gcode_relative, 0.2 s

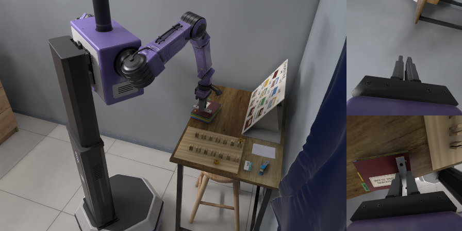R 493 -116 77, 0 0 -100, -89 -46 0, 17. L 307 376 71, 98 -18 0, 0 -1 -100, 11. Base. Camera -339 -1093 992, 44 66 -61, 84 -54 1

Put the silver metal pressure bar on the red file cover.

T1 G91 G1 X-4.6 Y-3.1 Z0.3 A0.0 B0.0 C0.0 S0.0
